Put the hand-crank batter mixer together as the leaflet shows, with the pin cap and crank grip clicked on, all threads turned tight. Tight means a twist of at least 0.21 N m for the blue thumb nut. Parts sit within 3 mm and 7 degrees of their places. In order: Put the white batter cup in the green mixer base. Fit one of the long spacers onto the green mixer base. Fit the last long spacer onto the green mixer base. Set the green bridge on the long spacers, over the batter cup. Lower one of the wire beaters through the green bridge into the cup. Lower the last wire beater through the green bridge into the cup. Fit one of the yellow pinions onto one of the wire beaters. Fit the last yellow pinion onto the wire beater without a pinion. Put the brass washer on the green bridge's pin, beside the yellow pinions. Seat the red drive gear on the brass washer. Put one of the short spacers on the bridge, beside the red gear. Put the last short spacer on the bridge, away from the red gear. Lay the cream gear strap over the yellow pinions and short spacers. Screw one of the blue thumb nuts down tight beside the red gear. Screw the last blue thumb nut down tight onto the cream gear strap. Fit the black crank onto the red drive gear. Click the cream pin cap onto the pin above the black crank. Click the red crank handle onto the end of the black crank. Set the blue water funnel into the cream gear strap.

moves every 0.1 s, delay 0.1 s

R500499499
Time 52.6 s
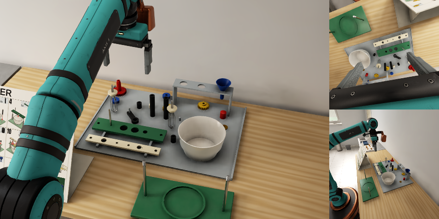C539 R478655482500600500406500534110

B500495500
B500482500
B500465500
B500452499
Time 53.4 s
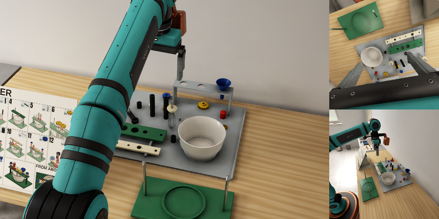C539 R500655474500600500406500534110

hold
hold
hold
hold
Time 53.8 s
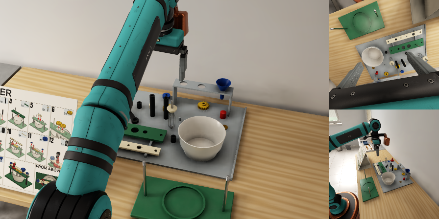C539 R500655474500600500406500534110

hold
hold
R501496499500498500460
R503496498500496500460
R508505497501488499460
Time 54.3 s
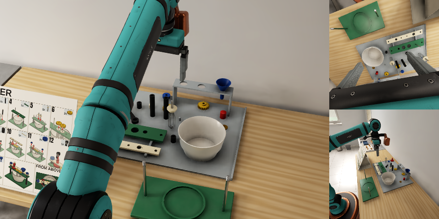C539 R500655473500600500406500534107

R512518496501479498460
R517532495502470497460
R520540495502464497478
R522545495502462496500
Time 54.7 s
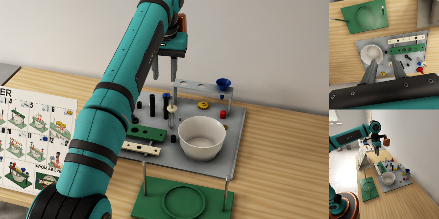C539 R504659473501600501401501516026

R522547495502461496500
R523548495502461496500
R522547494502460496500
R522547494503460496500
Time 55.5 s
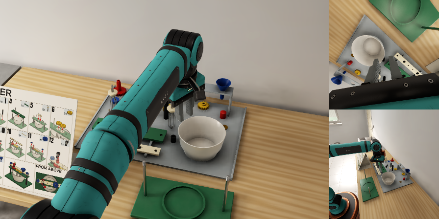C539 R519692470505599509429510430024

R521546495502461496500
R518542495502465496500
R515537496501472497500
R510530498501482498500
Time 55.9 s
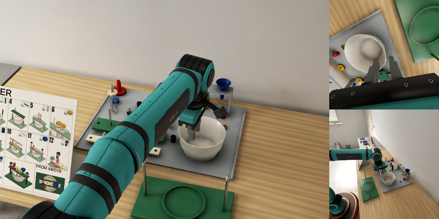C539 R525705469504599513460514409024

R505524500
R502515501
hold
hold
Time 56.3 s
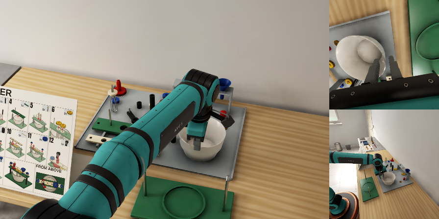C539 R528715469504599515476515404024

hold
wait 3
R499498498
hold
hold
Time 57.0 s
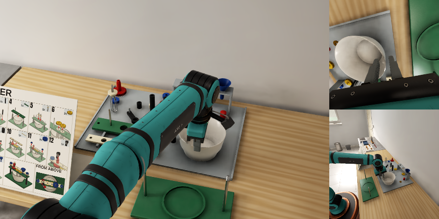C539 R528715469504599515475515404024

R499502500
R499507501
R499513501
R499516502
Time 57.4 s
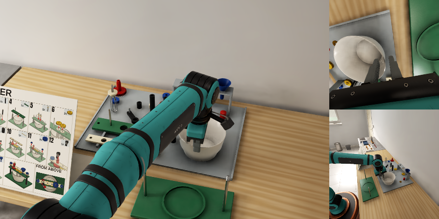C539 R528717469504599514475515404024

R500516501
R500513501
R500508500
hold
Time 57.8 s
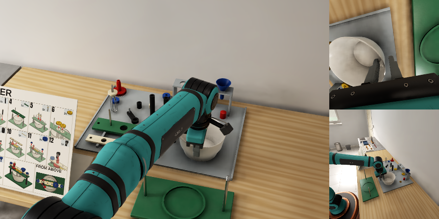C539 R528722469504599514475515404024

hold
hold
R499499500500500500476
hold
hold
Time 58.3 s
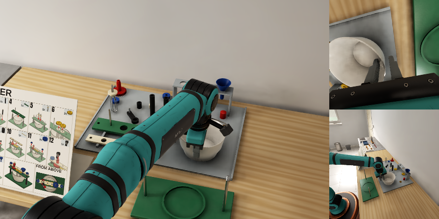C539 R528722470504599515475515404006

hold
hold
R500499499
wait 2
R500491499
R499482498
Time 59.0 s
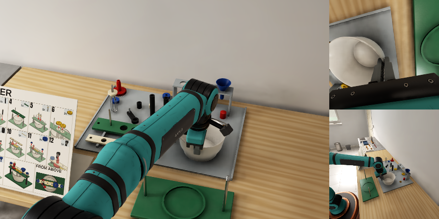C539 R528722470504599515475515404004

R497469492
R494462482
R489467464
R485477446
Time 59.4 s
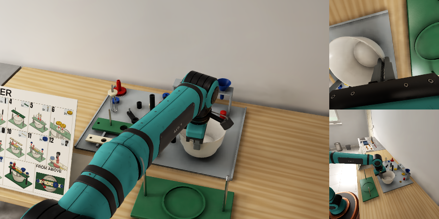C539 R526712465504599514475514404004

R481489434
R480493429
R479495428
R479496428
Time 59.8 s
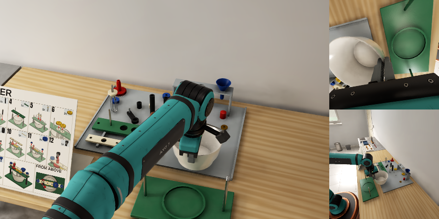C539 R520710444504599514475515404004

R479496428
R480497430
R483506440
R486515453
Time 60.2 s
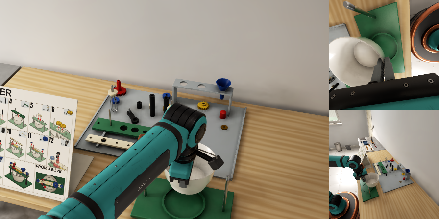C539 R514709424504599514475515404004

R491522471
R496522486
R499515495
hold
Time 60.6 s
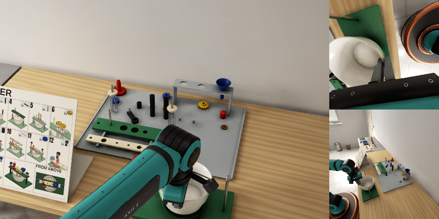C539 R511717414504599514475514404004

R500501499
hold
hold
R499499500502500500500
R499501501502500499500
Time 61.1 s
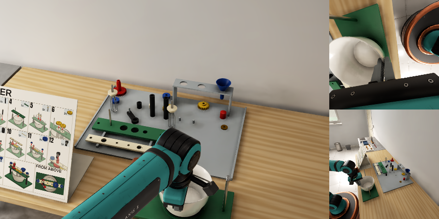C539 R511718414504599514475514404004

R499503501503500499500
R499504501
R500505500
R500505500
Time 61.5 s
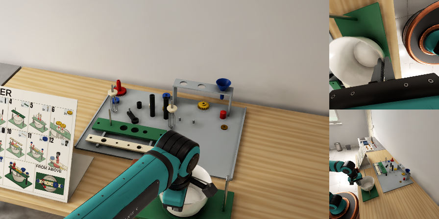C539 R511719415504599516475516404004

R500504499
R499502499
hold
hold
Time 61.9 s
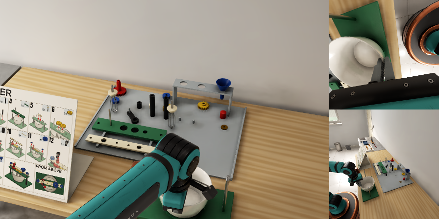C539 R511721415504599516475516404004

hold
R500499500500500500515
hold
hold
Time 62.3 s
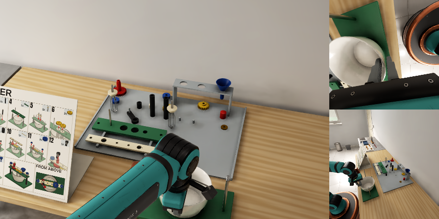C539 R511721415505599516475516404019

hold
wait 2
R499491497500500500514
R499481496
R498464498
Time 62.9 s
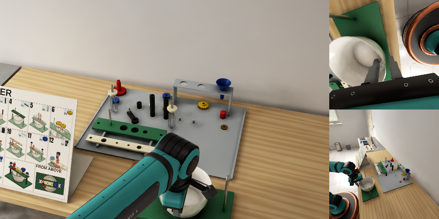C539 R511719414505599516475517405033

R498455504
R497460525499500500500
R496473547498500501500
R496486565497500501500
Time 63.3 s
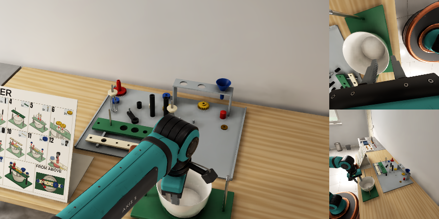C539 R510707418505599516475516404033

R495493574497500501500
R495495575497500501500
R494495575498499501500
R494494575498499501500
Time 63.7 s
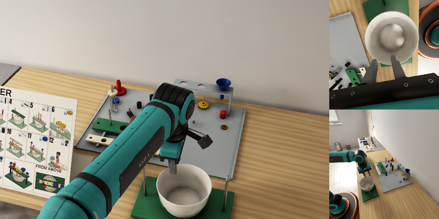C539 R509704444503599511475512404033

R494494575498499501500
R495494575497500501500
R495494575
R495494574498500501500
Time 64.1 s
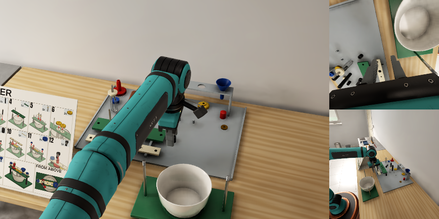C539 R508703469502600508475508403033

R494494574498500501500
R494494574497500501500
R494495575497500501500
R495495575
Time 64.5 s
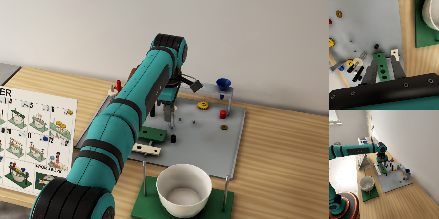C539 R507701490502600505475505403033

R495495574498500501500
R495495574498500501500
R495500570497500501500
R496516555
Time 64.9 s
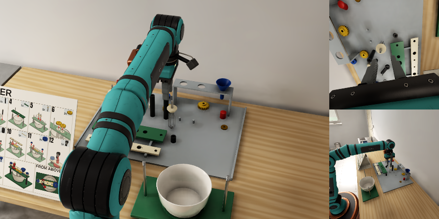C539 R505700517500600501475501403033

R497531536
R499536517
R500531505
R500519501
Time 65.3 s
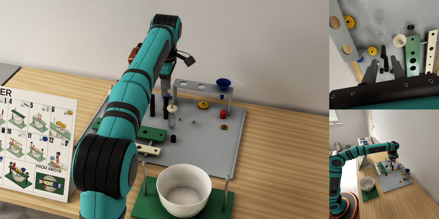C539 R505710527500600500475500403033

hold
hold
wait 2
R500503499
R500508499
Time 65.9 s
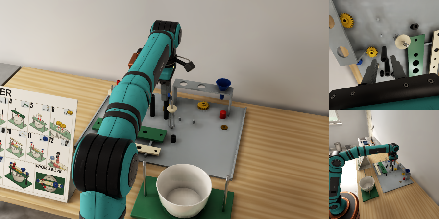C539 R504712527500600500475500403033

R500514498
R501517498
R501516498500499500500
R501513499
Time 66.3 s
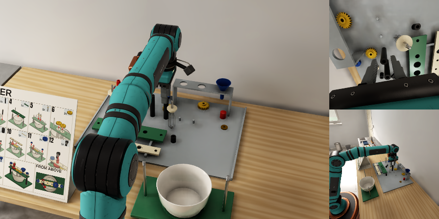C539 R505717527500600500475500403033

R500508499
R500503499500500500500
hold
hold
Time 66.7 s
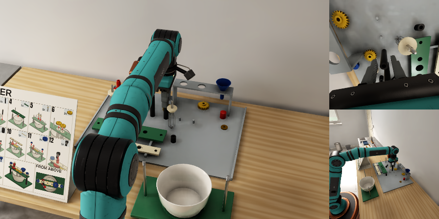C539 R505720527500600500476500403033

R500499499500500500479
hold
hold
hold
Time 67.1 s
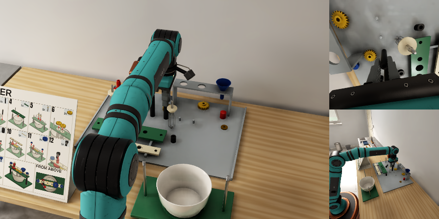C539 R505720527500600500476500403017

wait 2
R500491499
R500481499
R500464499
R500451498
R499440492
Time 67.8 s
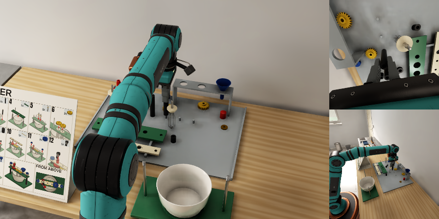C539 R505712527500600500476500403017

R497437483
R494445466
R492458449
R490471436
